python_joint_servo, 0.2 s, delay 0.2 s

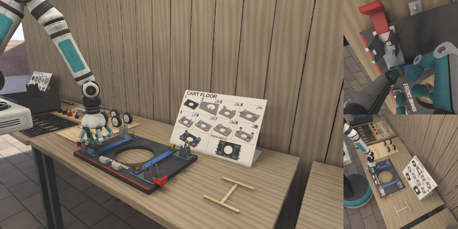R joints 33 23 134 -1 23 38, 366 -197 60, -1 0 -100, 34 -94 0, 22, tips 0 -3 148, 26 -8 108, 16 22 109, -16 22 108, -26 -8 109. Torso joints 693. Base. Camera -150 -1007 464, 77 57 -28, 60 -80 1
arm.servo_j([0.567, 0.404, 2.347, -0.014, 0.393, 0.671])
arm.gripper.move(0.022)
arm.move_thumb(0.000, -0.003, 0.148)
arm.move_index(0.026, -0.008, 0.108)
arm.move_middle(0.016, 0.022, 0.109)
arm.move_ring(-0.016, 0.022, 0.108)
arm.move_little(-0.026, -0.008, 0.109)
torso.move(0.693)
base.move(0.000, 0.000, 0.000)

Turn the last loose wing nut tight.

arm.servo_j([0.645, 0.426, 2.303, -0.006, 0.411, 0.586])
arm.move_thumb(0.000, -0.001, 0.148)
arm.move_index(0.026, -0.009, 0.108)
arm.move_middle(0.016, 0.022, 0.108)
arm.move_little(-0.025, -0.008, 0.109)
